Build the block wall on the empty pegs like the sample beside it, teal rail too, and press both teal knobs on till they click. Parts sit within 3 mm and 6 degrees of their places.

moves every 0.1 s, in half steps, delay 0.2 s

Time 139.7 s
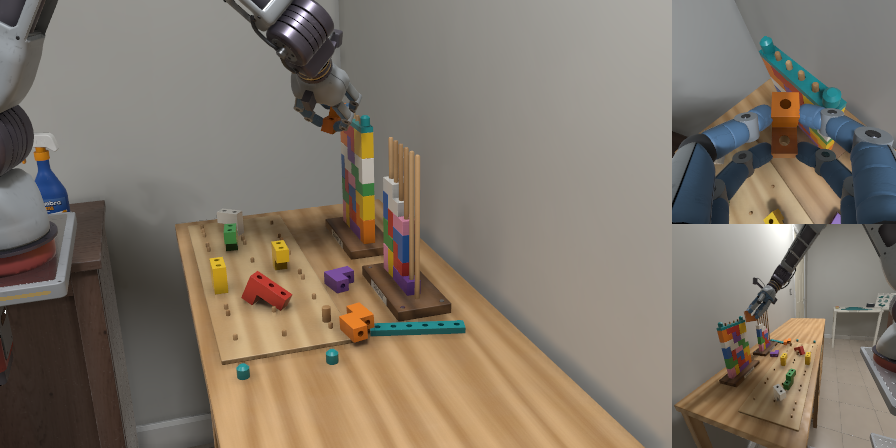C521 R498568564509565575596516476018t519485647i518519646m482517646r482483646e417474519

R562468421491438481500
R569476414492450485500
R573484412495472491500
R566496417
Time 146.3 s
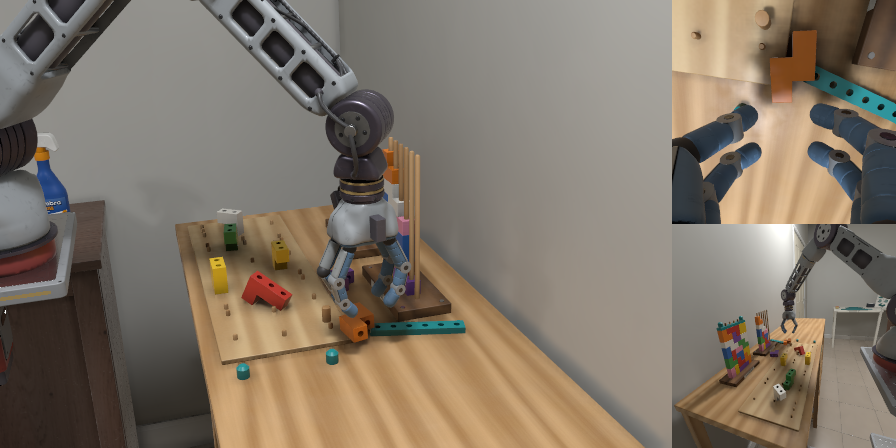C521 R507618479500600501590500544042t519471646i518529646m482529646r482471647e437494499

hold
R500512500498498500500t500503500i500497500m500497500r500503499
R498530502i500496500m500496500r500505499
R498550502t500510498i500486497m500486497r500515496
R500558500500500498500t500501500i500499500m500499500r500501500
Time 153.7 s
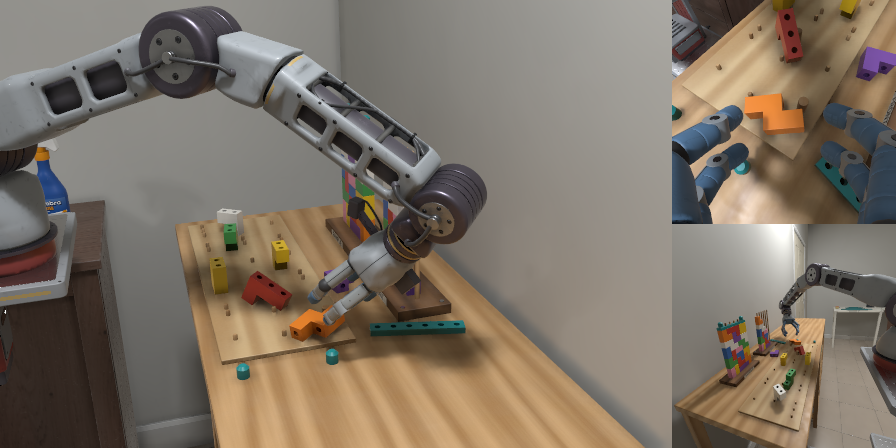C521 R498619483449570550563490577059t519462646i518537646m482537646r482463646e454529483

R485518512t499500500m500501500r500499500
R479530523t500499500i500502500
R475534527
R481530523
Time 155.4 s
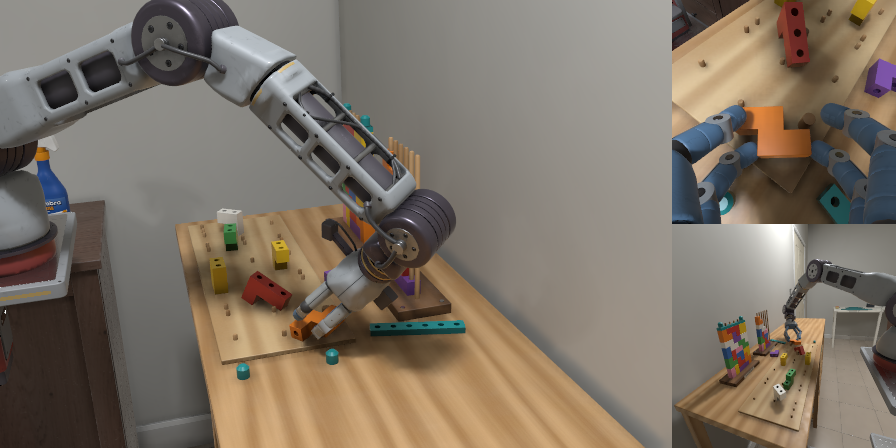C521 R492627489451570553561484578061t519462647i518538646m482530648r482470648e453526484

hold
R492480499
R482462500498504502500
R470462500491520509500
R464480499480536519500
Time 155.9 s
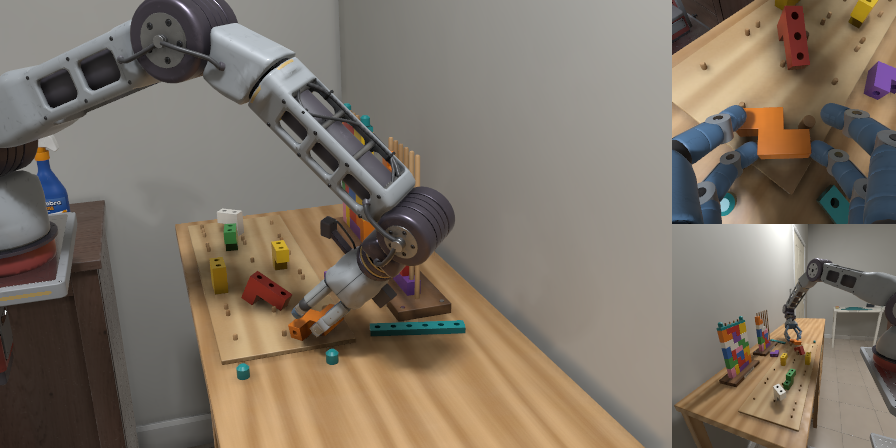C521 R491623489451570553561484577061t519462647i518538646m482530648r482470648e451522484

R463490497473550528500
R469494498472556532500
R476498499472560532500
R478498499474560532500
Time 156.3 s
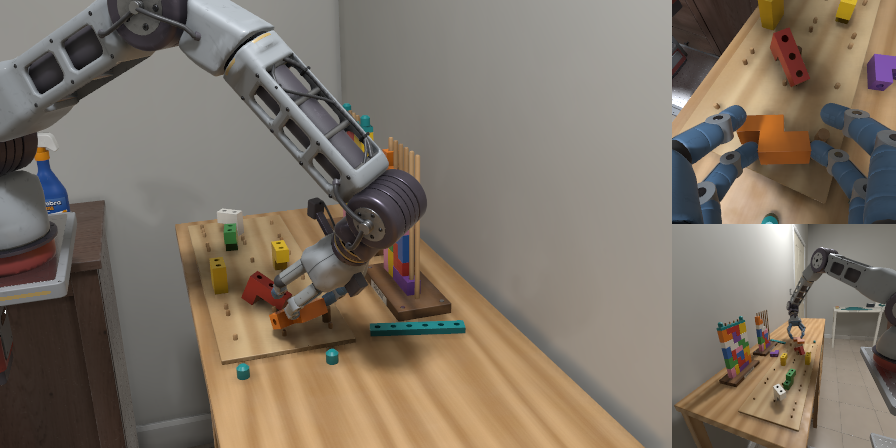C521 R484620489457571556583507555061t519462647i518538646m482530648r482470648e446514483

R479500497474560534500
R482500498476560535500
R482500500478560535500
R480500499478560535500
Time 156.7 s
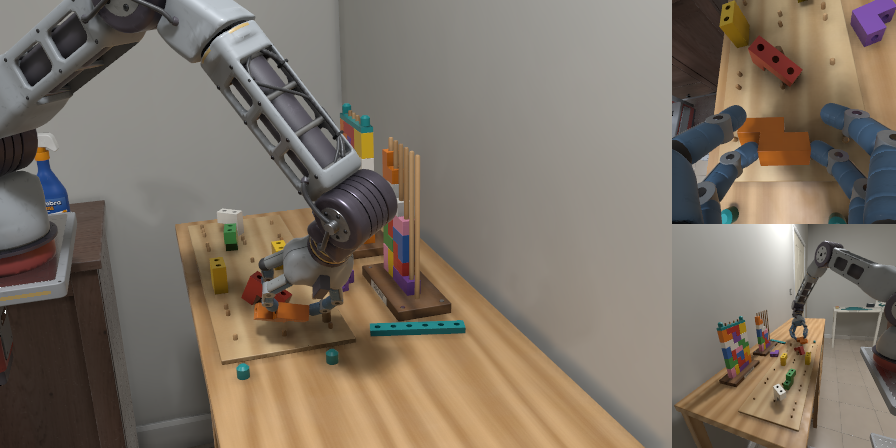C521 R480620489464572559593534514061t519462647i518538646m482530648r482470648e442508481

R482500498480560535500
R482502498480562535500
R482502498483562537500
R482500498485562536500
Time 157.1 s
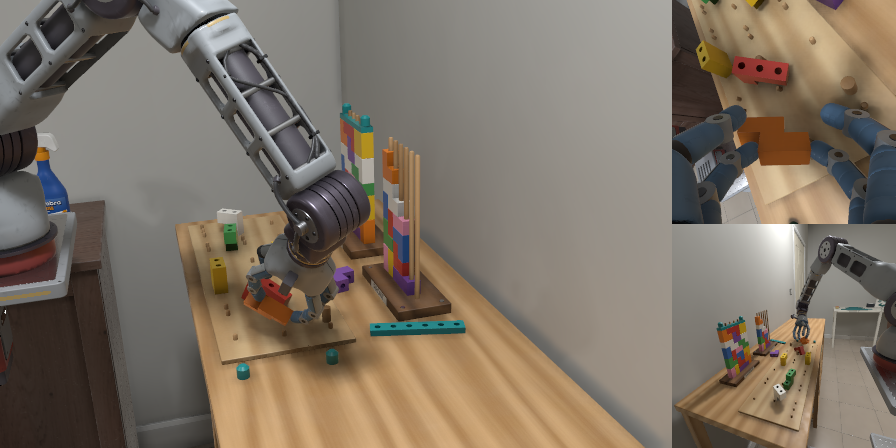C521 R476620488474574562575556465061t519462647i518538646m482530648r482470648e438504480

R484500500487562538500
R482500500487562538500
R482502498489562538500
R482500498491560538500
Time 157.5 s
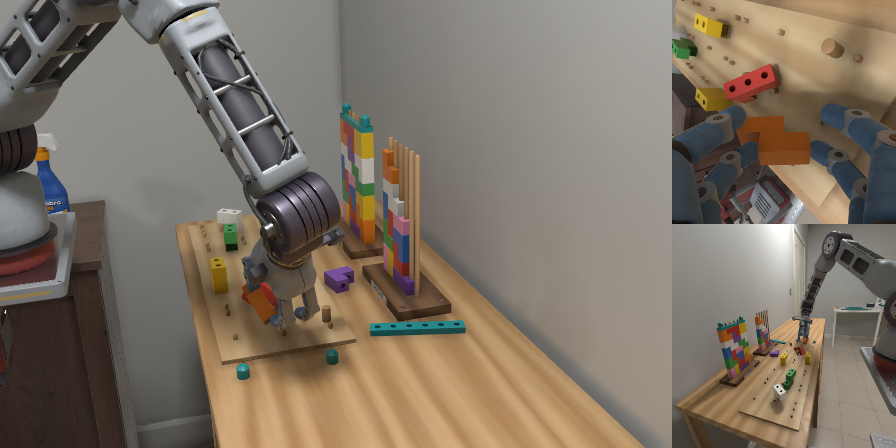C521 R473621489482574564537566434061t519462647i518538646m482530648r482470648e434500478

R484500498493560537500
R484502498493562539500
R482502498495562539500
R482502500497562539500
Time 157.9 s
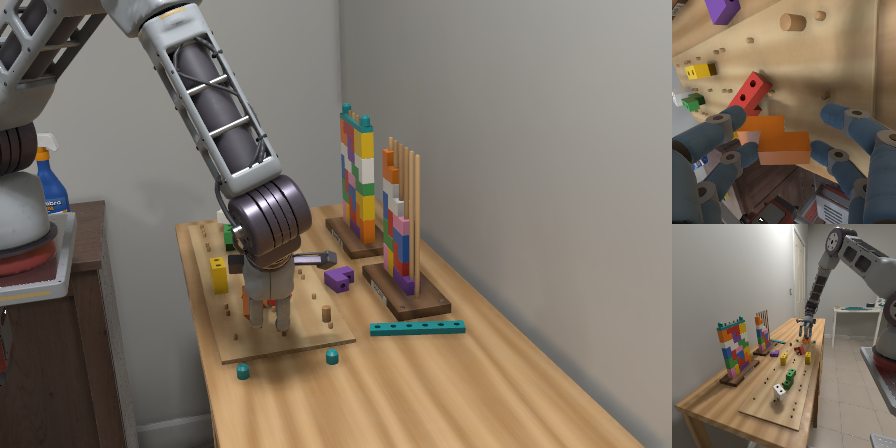C521 R470621488490574566489565425061t519462647i518538646m482530648r482470648e430497477

R482500500499562540500
R482500498499562540500
R482502498501560540500
R482502498501560540500
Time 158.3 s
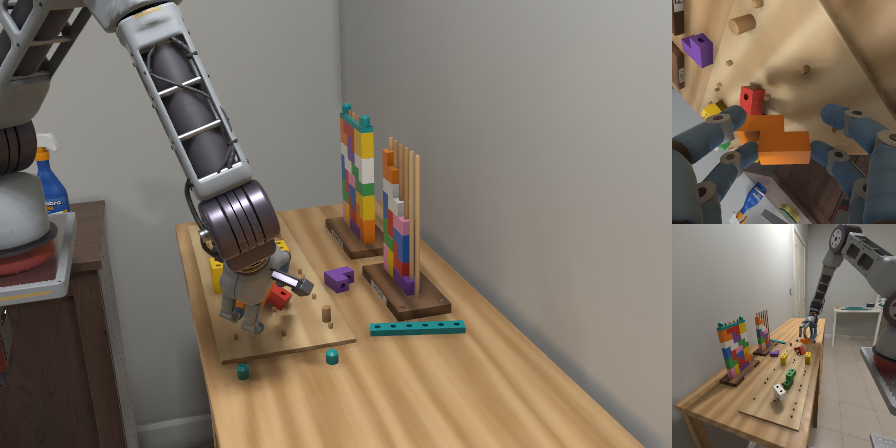C521 R466621488499574567442554439061t519462647i518538646m482530648r482470648e426495475

R480502499505560542500
R478500501505560542500
R480502499507560539500
R478500499507560539500
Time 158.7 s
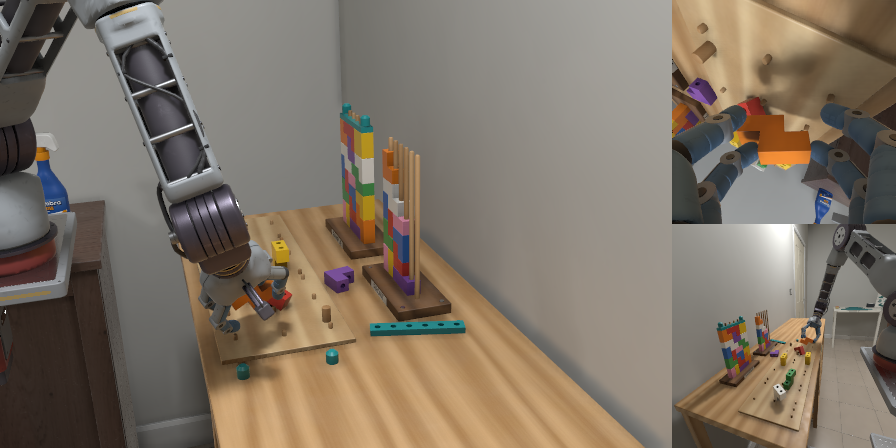C521 R463621488505573568413537468061t519462647i518538646m482530648r482470648e423493473

R476502499509560541500
R476502499511558541500
R480502499510546533500
R484502500507532523500
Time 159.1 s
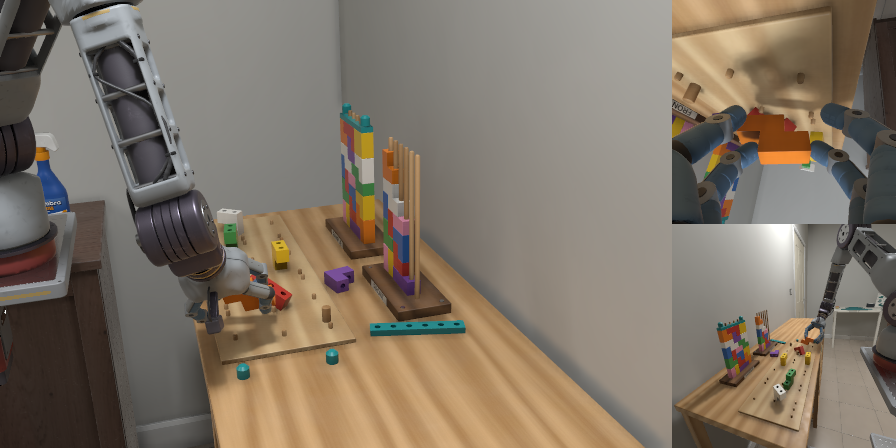C521 R459622488514572568401511509061t519462647i518538646m482530648r482470648e419491471

R490500501504518512500
hold
hold
hold
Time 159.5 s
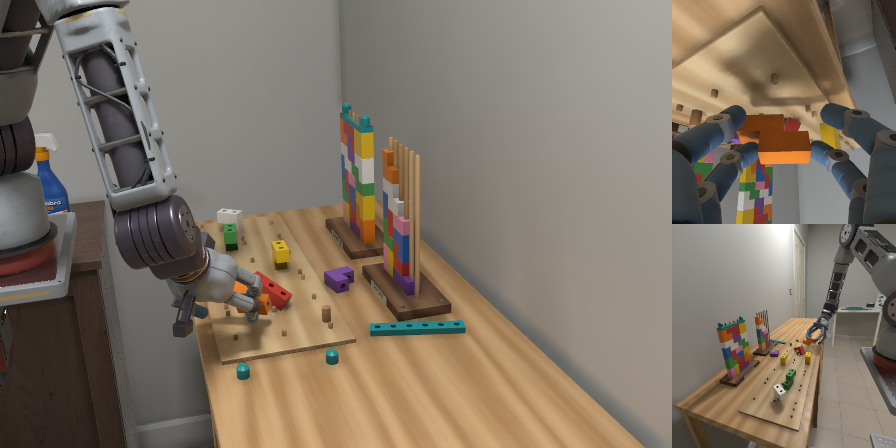C521 R456622488517571568403500524061t519462647i518538646m482530648r482470648e417490470

R500484500
R500470500496500501500
R500468500486500504500
R502482500477500507500
R502494502471500508500
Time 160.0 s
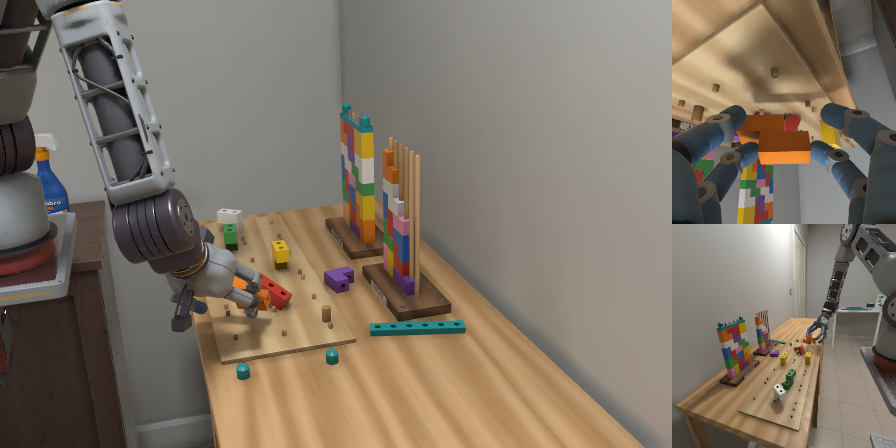C521 R456618488517572567403500524061t519462647i518538646m482530648r482470648e415486474

R500502500469500508500
R500508502469500508500
R500510502469500508500
R500510502475500507500
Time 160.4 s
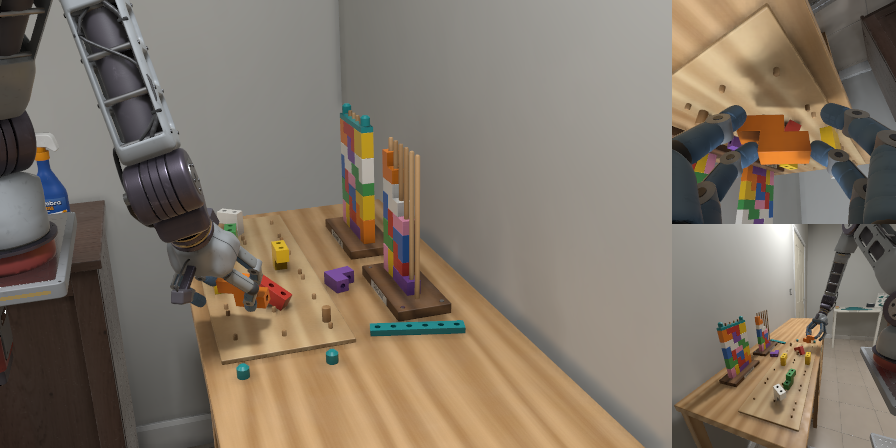C521 R456617488513585551403500524061t519462647i518538646m482530648r482470648e413480483

R500506500482500504500
R502504498490500501500
hold
hold
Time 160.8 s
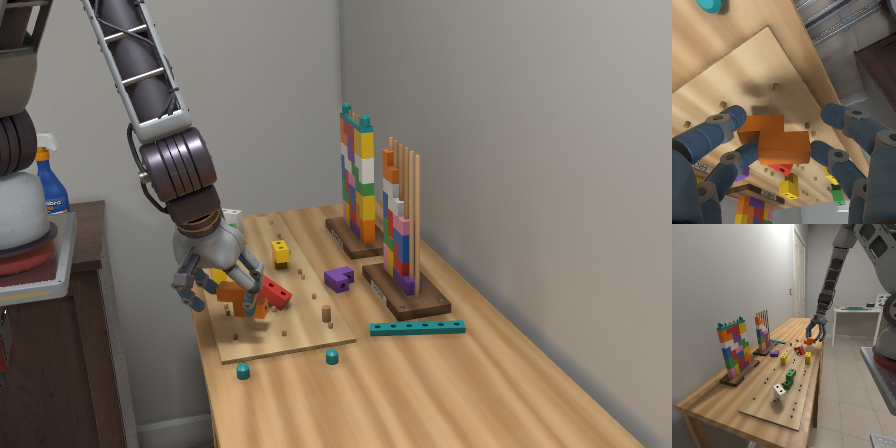C521 R456619487510592537403500524061t519462647i518538646m482530648r482470648e413478488

hold
R500516502498500502500
R498532502
R500534502498500502500
R500522500
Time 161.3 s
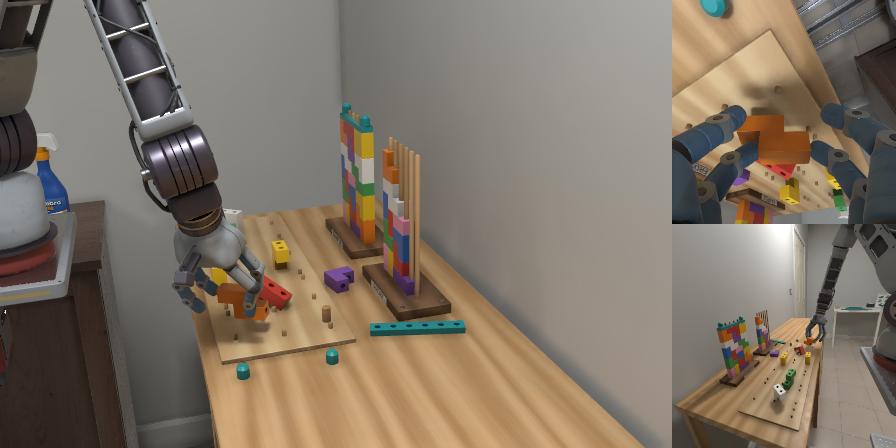C521 R456623487509593536403500524061t519462647i518538646m482530648r482470648e415480487

R500512500
R500508500
hold
R500502500
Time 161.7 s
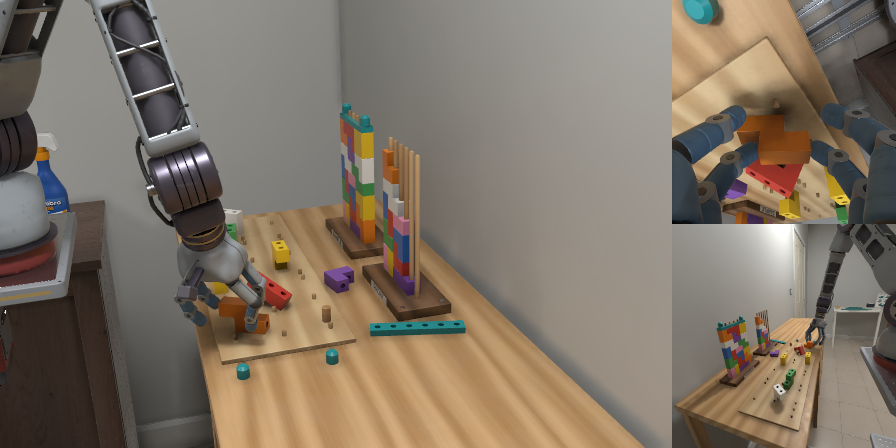C521 R456626487508593535403500524061t519462647i518538646m482530648r482470648e417482486

hold
hold
hold
Rm500514500r500486500
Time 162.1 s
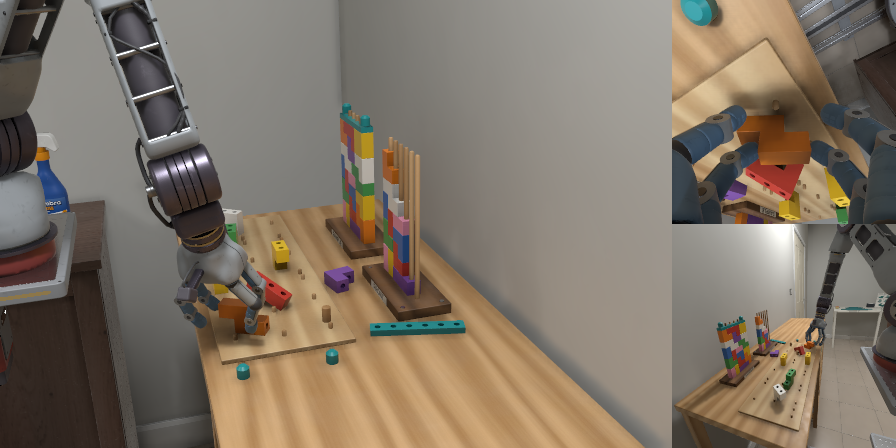C521 R456626487508593535403500524061t519462647i518538646m482530648r482470648e417482486

Rm500516501r500484501
Rm500517501r500483501
Rm500509499r500491499
Rm500500498r500500498
Rm500497498r500503498
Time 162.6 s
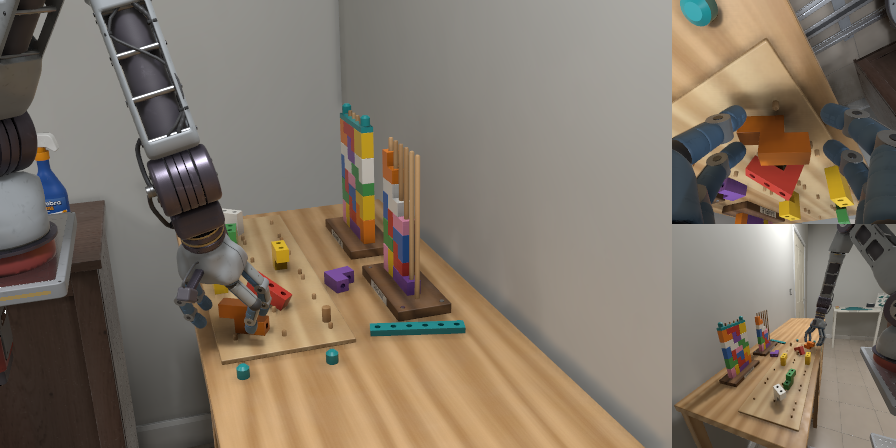C521 R456626487508593535403500524061t519462647i518538646m482546649r482454649e417482486

Rm500497499r500503499
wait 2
R506482499t500502500i500498500m500499500r500501500
R514464500500496502500t500505500i500495500m500495500r500505500
R527462503499480504500t500505500m500492500r500508500
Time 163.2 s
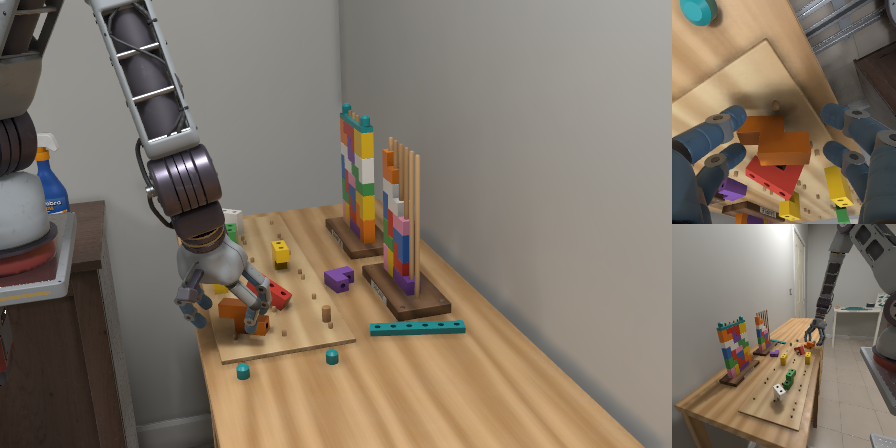C521 R457624487508593535403499524059t519463647i518538647m482543647r482457647e417481486

R537476505497462506500t500505500i500495500m500489500r500511500
R537488505497448508500t500505500i500495500m500490500r500510500
R531494504497440510500i500495500m500495500r500505500
R525498503502436512500t500503499m500496499r500504499
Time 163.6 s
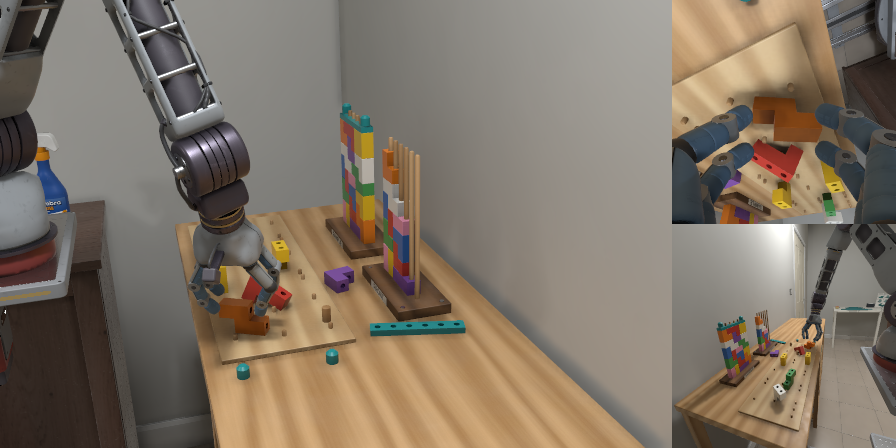C521 R463619488494594534400495497046t519469647i518531647m482531647r482469647e419481490

R521500503506434513500t500508498i500489498m500489497r500511497
R518500502510436515500t500501500i500499500m500499500r500501500
R519502504512438515500t500498501
R521502503514438514500m500504501r500496501
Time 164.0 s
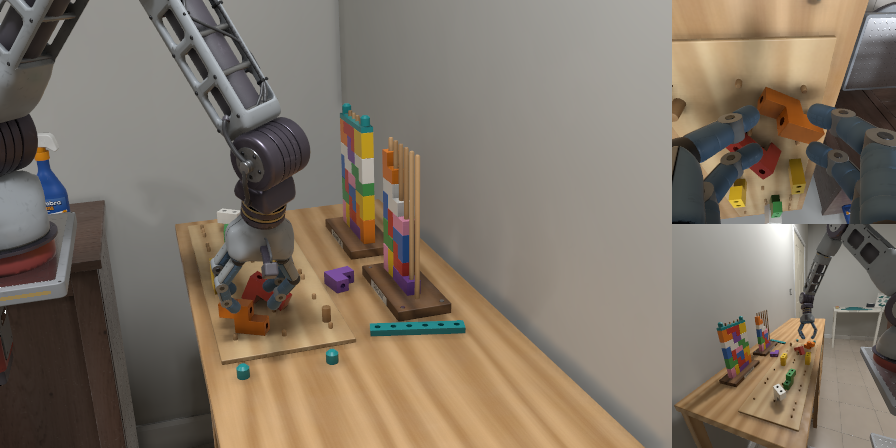C521 R466619488474591531410488459034t519475646i518525646m482525646r482475645e428488492

R521502503518438514500
R521502503520440516500
R521504503522442517500
R521504503527444519500
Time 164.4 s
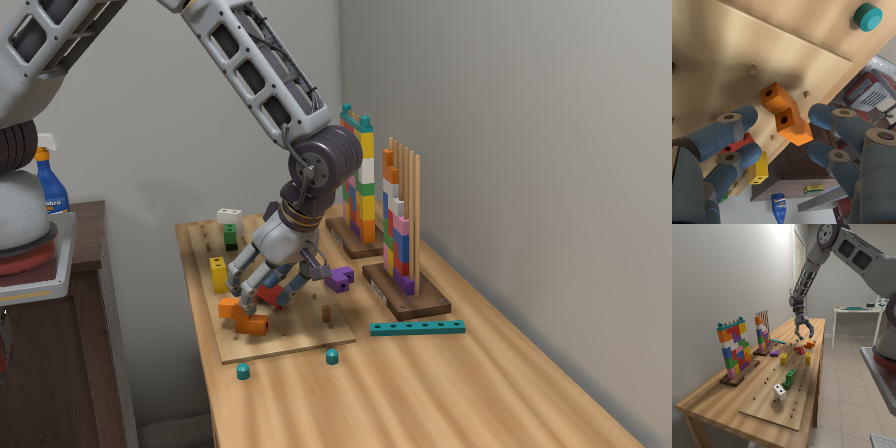C521 R470619489452584525437487424041t519471647i518528647m482529647r482471647e438497494

R521504503529446518500
R519502504524456515500
R517502504518470512500
R508502501511486507500
